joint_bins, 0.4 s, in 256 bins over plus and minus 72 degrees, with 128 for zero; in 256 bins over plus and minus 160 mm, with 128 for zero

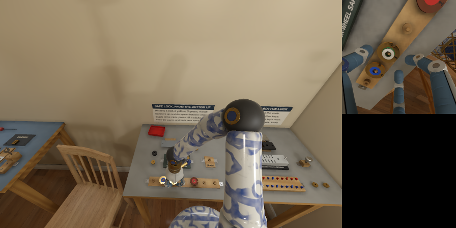R joints 10 40 42 132 -59 30 -107, 361 149 50, 0 0 -100, -99 -12 0, 50, tips 0 -58 147, 18 10 147, -18 10 146. Torso joints 570. Base. Camera 25 154 805, 77 3 -64, 4 -100 0

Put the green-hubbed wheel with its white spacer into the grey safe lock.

124 132 123 126 123 126 132 89 128 128 128 128 128 128 128 128 128 128 128 128 128
